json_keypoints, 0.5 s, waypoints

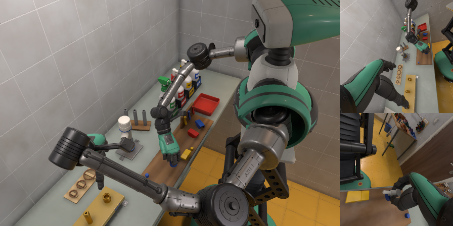R 326 97 909, 0 2 -100, -62 79 1, 13, tips 16 31 124, 23 60 125, 7 58 125, -10 40 58, -21 40 53. L 439 423 1258, 0 0 -100, -35 94 0, 96, tips 15 12 123, 21 -106 124, 4 -106 125, -13 -107 122, -28 -104 102. Base. Camera 156 784 1823, 19 -72 -67, -97 -24 -2
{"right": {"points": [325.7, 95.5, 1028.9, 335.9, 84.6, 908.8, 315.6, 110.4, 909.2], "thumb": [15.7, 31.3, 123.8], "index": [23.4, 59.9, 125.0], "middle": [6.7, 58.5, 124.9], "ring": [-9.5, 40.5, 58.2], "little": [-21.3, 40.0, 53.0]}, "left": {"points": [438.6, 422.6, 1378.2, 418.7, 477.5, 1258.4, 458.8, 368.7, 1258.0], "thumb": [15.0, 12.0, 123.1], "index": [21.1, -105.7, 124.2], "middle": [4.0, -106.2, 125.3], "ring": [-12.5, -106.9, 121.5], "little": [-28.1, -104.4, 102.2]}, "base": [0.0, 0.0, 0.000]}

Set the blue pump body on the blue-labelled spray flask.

{"right": {"points": [297.0, -8.2, 1090.9, 301.9, -14.7, 970.8, 289.1, 1.5, 971.2], "thumb": [16.7, 50.4, 117.6], "index": [21.7, 50.2, 121.5], "middle": [5.7, 48.8, 120.1], "ring": [-9.6, 41.0, 57.1], "little": [-20.9, 39.9, 53.1]}, "left": {"points": [438.1, 421.6, 1379.1, 417.7, 476.1, 1259.1, 459.1, 367.7, 1259.0]}, "base": [-0.3, -0.3, 0.000]}
